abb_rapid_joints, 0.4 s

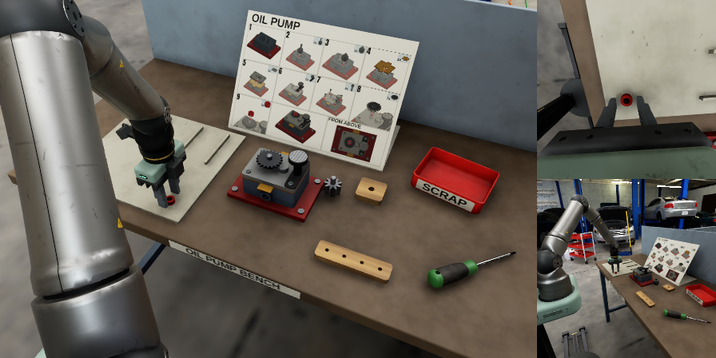R joints -46 43 -16 106 20 34 107, 463 277 30, 0 0 -100, 100 0 0, 36. Torso joints 586. Camera -47 -217 741, 64 31 -70, 43 -90 -1
MoveAbsJ [-45.9,42.7,-16.4,106.0,20.3,34.3,106.7], vmax, fine, tool0;
g_MoveTo 35.7;
Set_torso [586.5];

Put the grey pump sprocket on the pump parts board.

MoveAbsJ [-46.6,36.1,-19.5,105.4,17.6,41.5,107.4], vmax, fine, tool0;
g_MoveTo 78.4;
